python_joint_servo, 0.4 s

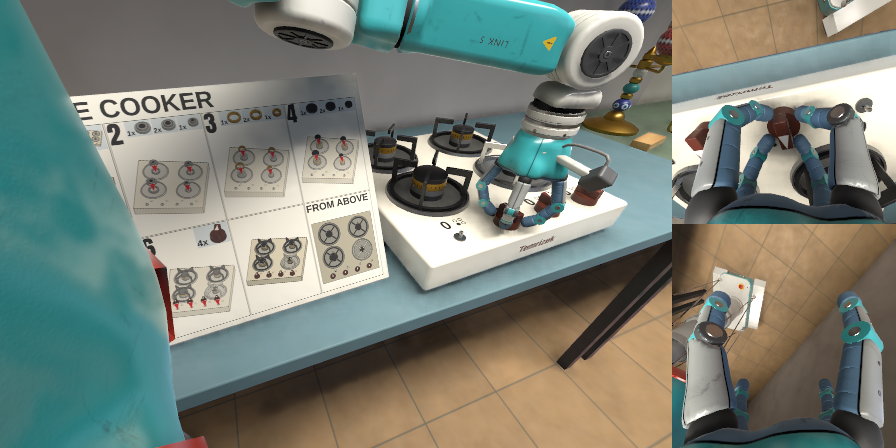R joints 91 103 -77 134 -70 86 -11, 304 -368 347, 1 1 -100, -49 -87 -1, 126, tips 0 -73 123, 72 0 123, 0 72 123, -72 0 123. L joints 64 29 -65 60 -108 81 -123, 553 185 82, -1 0 -100, -96 -27 1, 34, tips 0 24 121, 24 0 121, 0 -24 122, -24 0 121. Torso joints 532. Base. Head 52 38. Camera 130 68 339, 49 62 -61, 78 -62 0
right.servo_j([1.582, 1.800, -1.339, 2.334, -1.213, 1.503, -0.193])
right.gripper.move(0.126)
right.move_thumb(0.000, -0.073, 0.123)
right.move_index(0.072, 0.000, 0.123)
right.move_middle(0.000, 0.072, 0.123)
right.move_ring(-0.072, 0.000, 0.123)
left.servo_j([1.119, 0.505, -1.135, 1.054, -1.894, 1.418, -2.138])
left.gripper.move(0.034)
left.move_thumb(0.000, 0.024, 0.121)
left.move_index(0.024, 0.000, 0.121)
left.move_middle(0.000, -0.024, 0.122)
left.move_ring(-0.024, 0.000, 0.121)
torso.move(0.532)
base.move(0.000, 0.000, 0.000)
head.move(0.902, 0.659)

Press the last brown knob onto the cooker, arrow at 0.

right.servo_j([1.583, 1.799, -1.338, 2.335, -1.213, 1.503, -0.191])
left.servo_j([1.162, 0.641, -1.088, 1.211, -1.833, 1.522, -2.019])
left.gripper.move(0.048)
left.move_thumb(0.000, 0.030, 0.122)
left.move_index(0.031, 0.000, 0.123)
left.move_middle(0.000, -0.031, 0.123)
left.move_ring(-0.031, 0.000, 0.123)
head.move(0.900, 0.658)
